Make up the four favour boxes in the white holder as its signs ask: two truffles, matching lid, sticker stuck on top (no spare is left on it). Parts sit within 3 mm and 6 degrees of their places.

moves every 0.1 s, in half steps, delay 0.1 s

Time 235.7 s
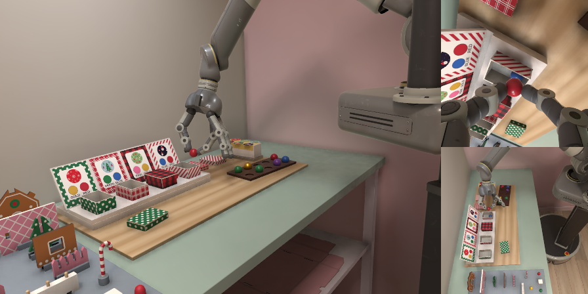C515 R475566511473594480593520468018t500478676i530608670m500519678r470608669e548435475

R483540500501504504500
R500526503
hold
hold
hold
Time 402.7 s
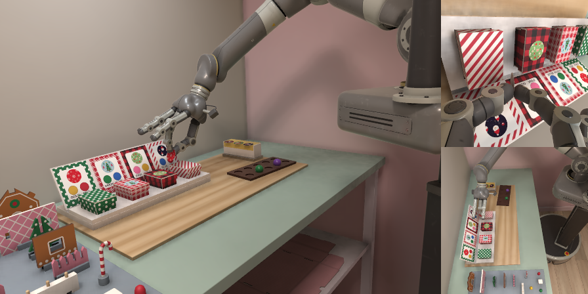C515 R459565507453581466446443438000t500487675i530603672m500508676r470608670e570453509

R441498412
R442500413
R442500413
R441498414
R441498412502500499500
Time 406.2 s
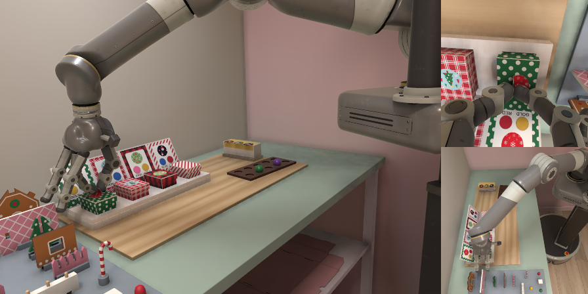C515 R421572451493599513435505424000t500487676i530603672m500508677r470607671e517465437

Rr500501500
hold
hold
hold
Rm500502501
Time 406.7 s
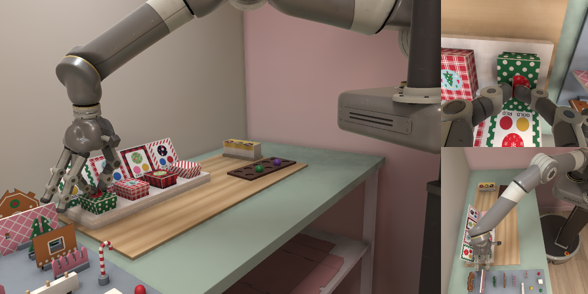C515 R421572451493599513435505424001t500485676i530603672m500509676r470608670e517465437

hold
hold
R501502502t500494500i500507496m500509502r500507495
R502504503t500492499i500514491m500511502r500512491
R504502502t500492500i500516489m500513503r500510493
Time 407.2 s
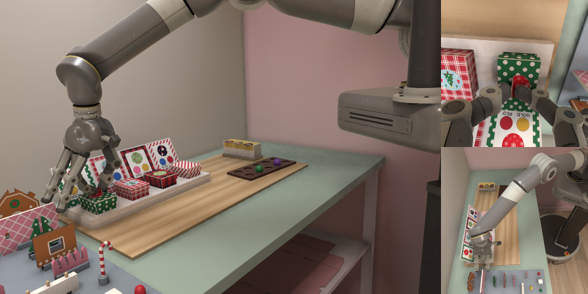C515 R421572451493599513435505424006t500482676i530606671m500512676r470609670e517465437

Rt500494500i500514490m500511503r500506496
R501502502i500509493m500511503r500505496
Ri500506495m500505502r500508493
Rt500503499i500500499m500496499r500506495
Rt500505499i500496504m500493498r500500499
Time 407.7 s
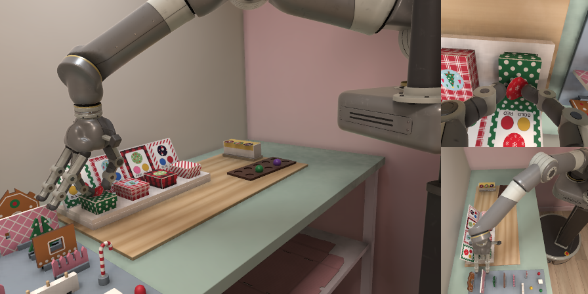C515 R422572452493599513435505424020t500476675i530623658m500519677r470620661e517464437

Ri500492506r500495504
R502502499i500492506r500494505
R501500494i500492506r500492506
R500500493t500502500i500492505m500498500
R499500496t500500501i500492505m500501501r500498502
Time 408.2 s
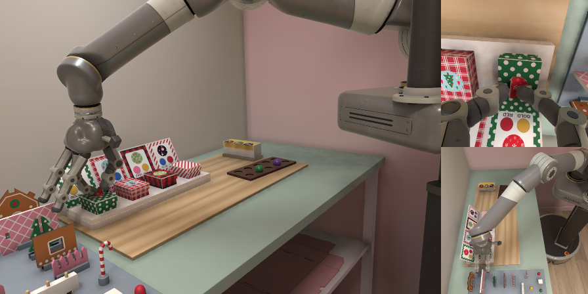C515 R422573451493599513435505424009t500481675i530613666m500513675r470613666e517464437

R500500497i500495503r500499501
Rt500501500i500499501m500501501r500499500
Ri500502499r500502499
Rt500501500i500504498m500501501r500504497
R500500500499500498500t500499500i500505497m500502501r500503498
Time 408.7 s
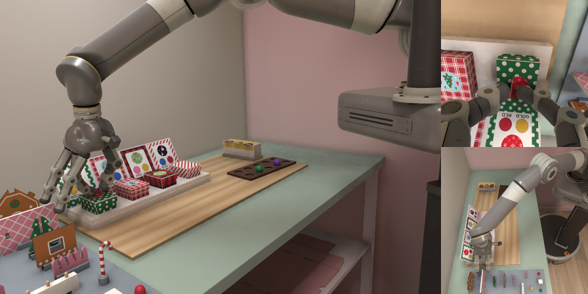C515 R422573451493599513435505424008t500482675i530609669m500512676r470612667e517464437

R498502501495498494500i500506496r500503497
R497502502493498490500i500506496m500502501r500504497
R495502504490498490500i500506496
R497502502490496490500i500504496r500504497
R498502501494498492500i500504496m500503501r500503497
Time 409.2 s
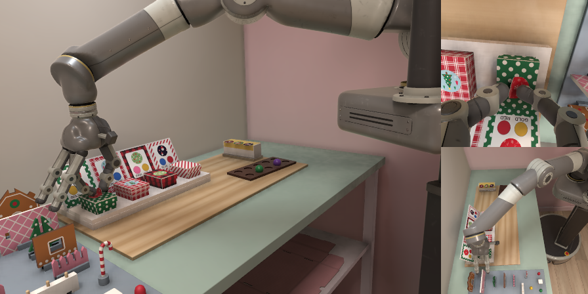C515 R421573451500600507437505423009t500481675i530618663m500513676r470619662e515471439

Ri500504497r500504497
Rr500502498
R501502502
R501502502500498500500
R500502500500496500500i500503497
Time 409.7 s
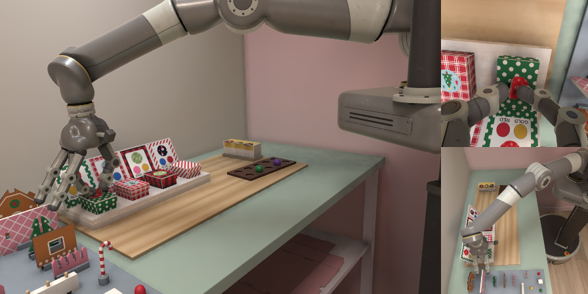C515 R421573451502600505437505422009t500481675i530620661m500513676r470621660e514476440

R500502500500494500500r500501499
Ri500503497
hold
hold
Ri500503497
R501502502t500498501m500505502r500501499
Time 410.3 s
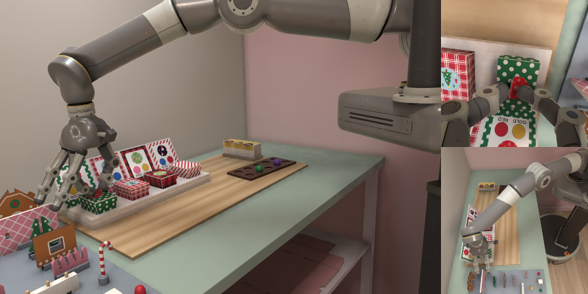C515 R421573451502600505440505420009t500481675i530619662m500513676r470622659e514476440

Rt500497501m500507502r500502498
Rt500496501i500507494m500508502r500503498
Rm500508502
Rt500497500m500509502
Ri500504496m500509502
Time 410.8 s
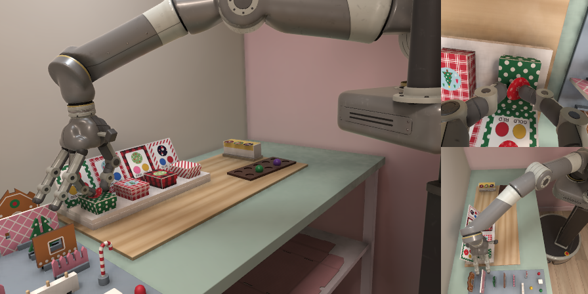C515 R421573451502600505440505420015t500477676i530622660m500516676r470625656e514476440

Rt500499500m500509503
Ri500503497m500509503
R500504500t500501500i500503497
Rm500509503
Ri500505496
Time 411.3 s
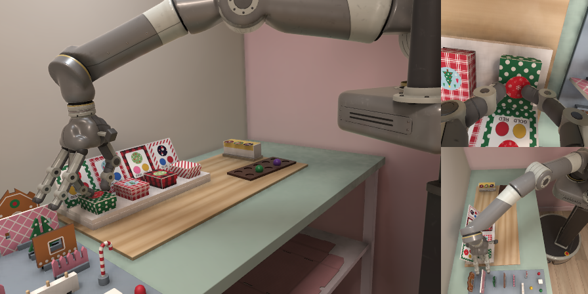C515 R421573451502600505440505420020t500476676i530621660m500520677r470625657e514476440

Rm500508503
Ri500504497
R501506502i500501499
hold
Rm500505503
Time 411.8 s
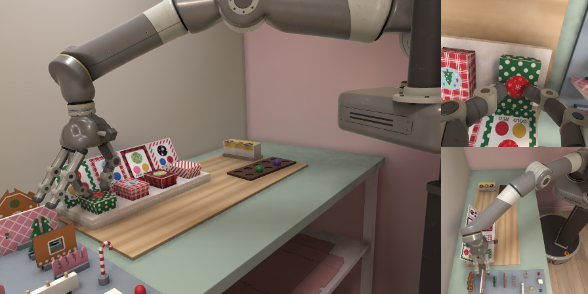C515 R421572451502600505440505420023t500477676i530625657m500523678r470625657e514475440

hold
R501500502502500499500m500504503
R501492502504500495500m500504502
R511492512502500493500m500503501
R527498532m500499499
